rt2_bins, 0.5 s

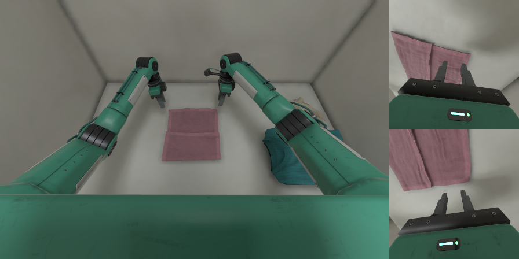R 712 -131 953, -13 9 -99, 99 -2 -13, 34. L 706 165 944, -12 -17 -98, 99 4 -13, 34. Base. Head 0 57. Camera 127 0 1598, 54 0 -84, 0 -100 0

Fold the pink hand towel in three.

0 157 140 135 111 105 134 176 159 108 141 160 105 117 175 128 128 128 128 128
